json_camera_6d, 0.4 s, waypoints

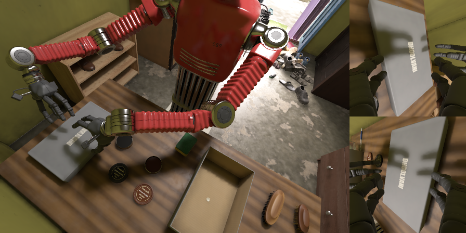R -466 1 656, 34 87 36, -83 9 55, 98, tips 18 -60 147, 18 54 148, -18 55 148, -18 -59 147. L -333 77 626, -76 25 61, -48 -84 -26, 99, tips 18 59 146, 18 -55 148, -18 -53 148, -18 60 147. Camera 704, 12 -54 -83
{"right": {"position": [-0.466, 0.001, 0.656], "rotation": [-0.446, 0.487, -0.751, -0.829, 0.092, 0.552], "gripper": 0.098, "thumb": [0.018, -0.060, 0.147], "index": [0.018, 0.054, 0.148], "middle": [-0.018, 0.055, 0.148], "ring": [-0.018, -0.059, 0.147]}, "left": {"position": [-0.333, 0.077, 0.626], "rotation": [-0.443, 0.488, -0.752, -0.481, -0.837, -0.260], "gripper": 0.099, "thumb": [0.018, 0.059, 0.146], "index": [0.018, -0.055, 0.148], "middle": [-0.018, -0.053, 0.148], "ring": [-0.018, 0.060, 0.147]}}

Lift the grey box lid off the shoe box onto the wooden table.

{"right": {"position": [-0.451, -0.069, 0.601], "rotation": [-0.445, 0.489, -0.751, -0.829, 0.093, 0.552], "gripper": 0.104, "thumb": [0.018, -0.060, 0.147], "index": [0.018, 0.059, 0.147], "middle": [-0.018, 0.060, 0.147], "ring": [-0.018, -0.060, 0.147]}, "left": {"position": [-0.283, 0.029, 0.561], "rotation": [-0.445, 0.489, -0.750, -0.479, -0.838, -0.262], "gripper": 0.104, "thumb": [0.018, 0.060, 0.146], "index": [0.018, -0.060, 0.147], "middle": [-0.018, -0.059, 0.147], "ring": [-0.018, 0.060, 0.147]}}
